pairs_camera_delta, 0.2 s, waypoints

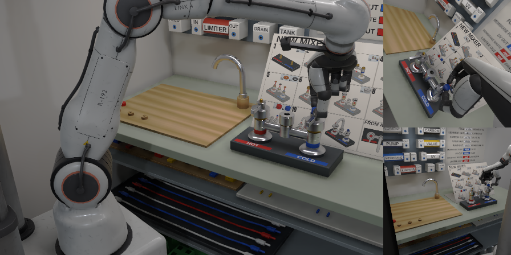R 311 -36 1077, 4 91 41, 15 -41 90, 15, tips 24 40 155, 25 90 156, 9 62 96, -14 59 85, -31 58 77. Base. Camera 587, -4 -90 -43

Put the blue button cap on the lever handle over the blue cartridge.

position x=+1 y=-9 z=-3 rotation rx=+0.7 ry=-0.1 rz=+0.3 grip=-1 thumb thumb_x=+0 thumb_y=+2 thumb_z=+0 index index_x=+0 index_y=+1 index_z=+0 middle middle_x=-1 middle_y=+0 middle_z=+8 ring ring_x=+0 ring_y=-1 ring_z=+5 little little_x=+0 little_y=+0 little_z=+3 | base forward=+0 left=+0 turn_left=+0.0
